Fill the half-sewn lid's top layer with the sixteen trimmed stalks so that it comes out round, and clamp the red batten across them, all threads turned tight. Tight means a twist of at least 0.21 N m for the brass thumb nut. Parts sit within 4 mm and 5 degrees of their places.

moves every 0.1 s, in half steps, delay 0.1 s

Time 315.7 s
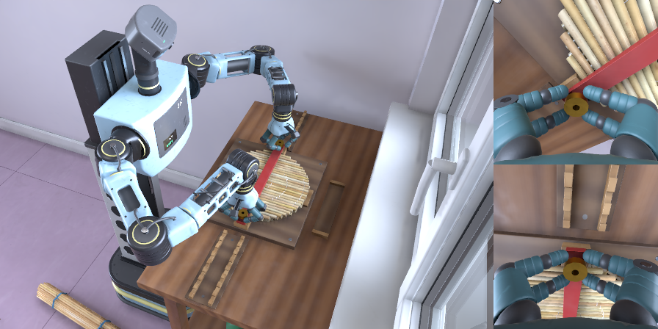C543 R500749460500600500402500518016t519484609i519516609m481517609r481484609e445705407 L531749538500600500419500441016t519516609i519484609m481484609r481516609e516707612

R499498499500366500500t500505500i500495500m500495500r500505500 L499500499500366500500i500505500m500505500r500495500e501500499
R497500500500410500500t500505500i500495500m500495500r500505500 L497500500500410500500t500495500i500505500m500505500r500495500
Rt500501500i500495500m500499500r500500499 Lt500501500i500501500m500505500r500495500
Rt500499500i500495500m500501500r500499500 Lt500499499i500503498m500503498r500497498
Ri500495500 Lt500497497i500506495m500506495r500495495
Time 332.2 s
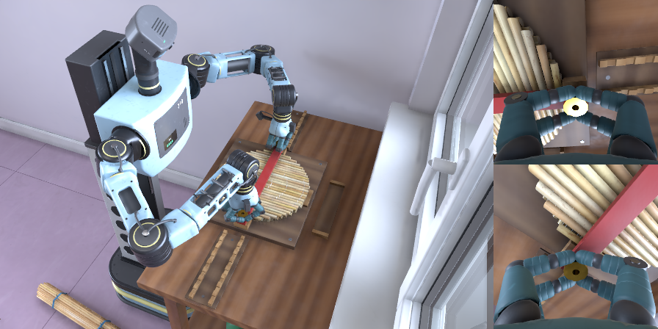C543 R500750460500600500596500527000t519493608i519507608m481508608r481493608e445707408 L531750538500600500547500588000t519506608i519493609m481493608r481508608e516707612

R497496500500534500500 L499496501500532500500e501492499
R497496500500552500500 L499496501500552500500
R497498500500564500500 L499496501500566500500
R497498500500572500500t500506496i500492494r500507494e499498499 L497496500500574500500
R497498500500576500500 L497496500500578500500
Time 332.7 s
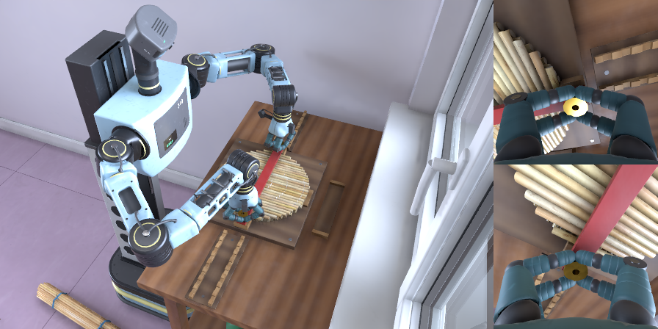C543 R500750460500600500600500507000t519492608i519507608m481508609r481493608e445707408 L531750538500600500564500577000t519506608i519492609m481493608r481508608e516706612

R497496500499578499500 L497496500500580500500
R497496500500578497500 L497496500500576500500
R497494500500578497500 L497496500500558500500
R497494500501574499500 L499494501t500497498i500509494m500505496r500491494
R497494500500554500500
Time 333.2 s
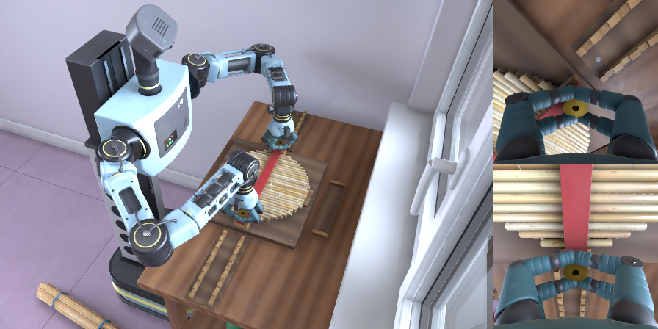C543 R500750460500600500591500459000t519494607i519503606m481506608r481496606e445707408 L531750538500600500592500538000t519503606i519494608m481497606r481507607e516706612

R497494500500534500500
hold
hold
hold
hold
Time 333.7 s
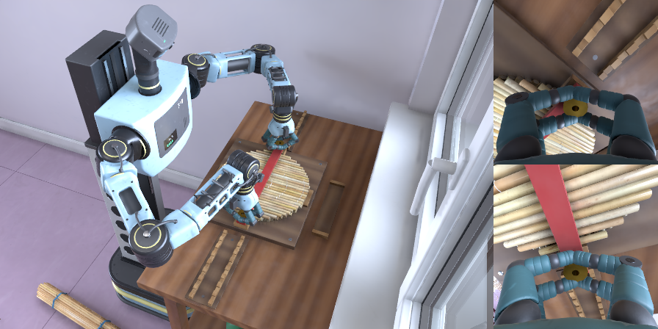C543 R500750460500600500579500439000t519494607i519502606m481506608r481496606e445708408 L531750538500600501595500532000t519502606i519494608m481498606r481506608e516706612

R497494500500490500500t500506497i500496497m500492495r500504497 L497494500499490499500i500510494
R497494500500478500500t500501499i500501499m500497497r500500499 L497494500499478499500t500502500i500505496m500500498r500496497
R497494500500478500500t500493501i500510502m500506500r500491502 L497494500499478499500t500510502i500495499m500490501r500505500
Rt500490501i500515502m500512501r500486502 Lt500514502i500488501m500484502r500512501
Rt500489501i500516502m500513501r500485502 Lt500513502i500487501m500484502r500513501
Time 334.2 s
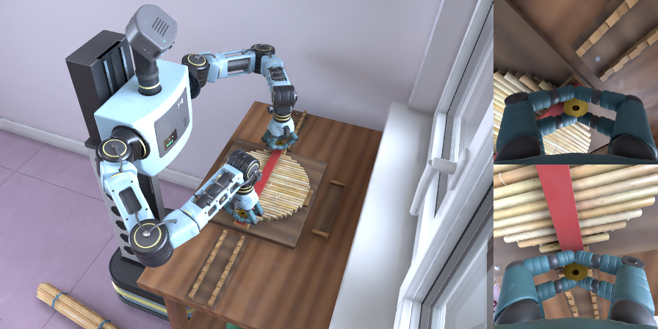C543 R500750460500600499585500447000t519491608i519506607m481509608r481493607e445708408 L531750538500600500591499541000t519507607i519492608m481494607r481508608e516706612

Rt500490501i500515502m500512501r500486502 Lt500512502i500487501m500486502r500512501
Rt500495500i500507500m500505500r500493500 Lt500506501i500493501r500506501
Rt500499500i500501500m500501500r500499500 L500500500t500502500i500498500m500498500r500501500
Lt500499500i500501500m500501500
Lm500502500
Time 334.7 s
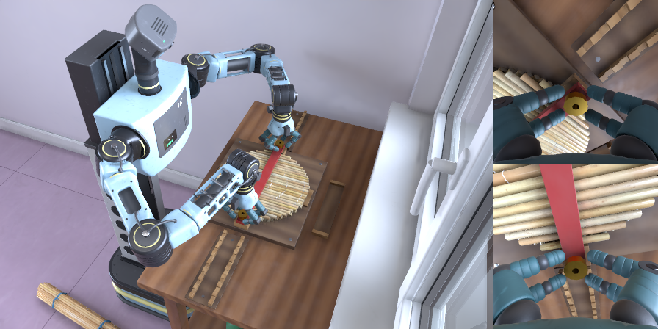C543 R500749460500600500585500448024t519480609i519521609m481520609r481479609e445707408 L531750538500600500591499542025t519520609i519479609m481479609r481520609e516706612

Ri500499500m500499500 L500498500
Li500501500m500501500
hold
L500500500
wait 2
R499480501t500495500i500505500m500505500r500495500 L499480501t500505500i500495500m500495500r500505500
R497456500 L499456501
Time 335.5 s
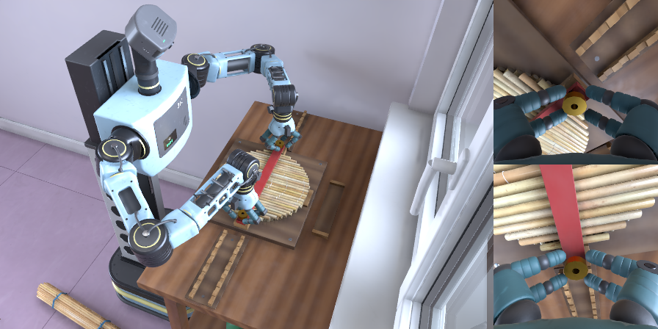C543 R500749460500600500585500448022t519481609i519519609m481519609r481481609e445707408 L532750538500600500591500542022t519519609i519481609m481481609r481520609e516706612

R493422493i500504500r500496500e500462494 L499420511r500504500
R482398481500502500500e488436487 L502398526500502500500
R463400450500506500500e456438472 L506400560500506500500
R440418422500510500500e418450464 L510418597500510500500
R423444397500514500500 L514444625501514501500
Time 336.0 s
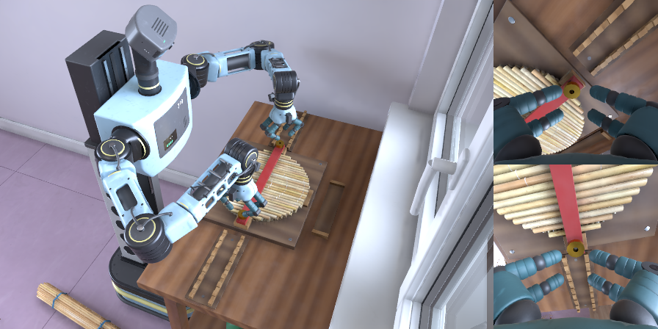C543 R498736458500600500585499447032t519476609i519524609m481524609r481476609e444700406 L532737541501600500591500541032t519524609i519476609m481476609r481524609e515702613

R415464388500516500500 L516464639501516501500
R420476397500514500500 L515476630501514501500
R432486413500512503500 L512486608501512501500
R455492441 L507492573
L504496540
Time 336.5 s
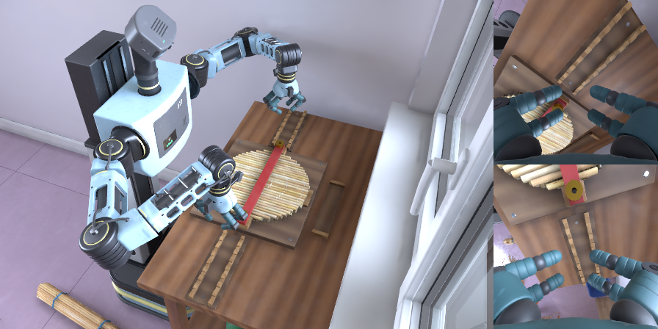C543 R484728439501600500580499440032t519476609i519524609m481524609r481476609e422696400 L535729564500600499594500533032t519524609i519476609m481476609r481524609e502698629

R489498485499502501500
R496500496
hold
hold
hold
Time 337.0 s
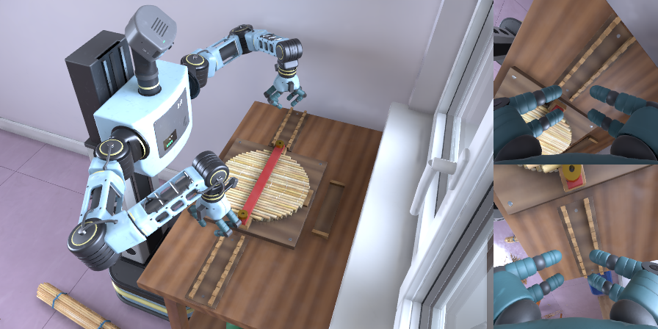C543 R481728435500600500579500438032t519476609i519524609m481524609r481476609e417696399 L536728569500600500595501531032t519524609i519476609m481476609r481524609e499698632

hold
hold
hold
hold
hold
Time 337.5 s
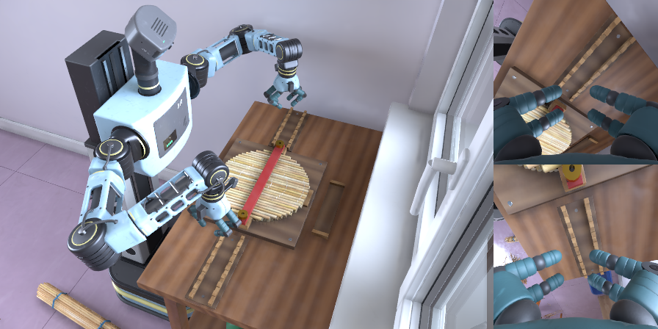C543 R481728435500600500579500438032t519476609i519524609m481524609r481476609e417696399 L536728569500600500595500531032t519524609i519476609m481476609r481524609e499698632

done
